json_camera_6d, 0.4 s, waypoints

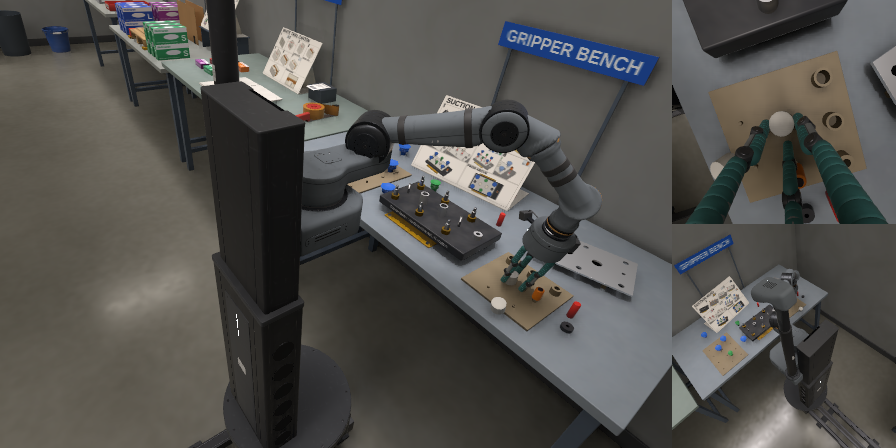R 485 148 1072, -14 66 74, 51 -59 63, 41. Base. Camera 748, 8 -80 -59
{"arm": {"position": [0.485, 0.148, 1.072], "rotation": [-0.852, -0.459, 0.253, 0.506, -0.594, 0.626], "gripper": 0.041}, "base": [0.000, 0.000, 0.000]}

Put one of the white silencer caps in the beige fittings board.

{"arm": {"position": [0.476, 0.140, 1.085], "rotation": [-0.855, -0.436, 0.281, 0.501, -0.556, 0.663], "gripper": 0.032}, "base": [0.000, 0.000, 0.000]}
